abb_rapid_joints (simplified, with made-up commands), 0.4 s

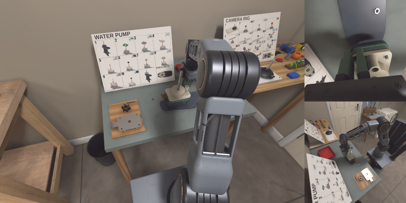R joints 20 24 92 1 66 -112, 506 -155 97, -2 3 -100, -100 -3 2, 9. Torso joints 424. Base. Head -14 49. Camera 15 147 590, 64 -16 -75, -25 -97 0
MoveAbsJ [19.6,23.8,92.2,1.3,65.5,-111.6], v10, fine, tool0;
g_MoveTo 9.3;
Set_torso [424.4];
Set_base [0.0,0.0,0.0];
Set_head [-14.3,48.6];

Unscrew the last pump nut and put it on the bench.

MoveAbsJ [19.2,24.5,91.2,1.3,66.0,-129.1], v20, fine, tool0;
g_MoveTo 0.0;
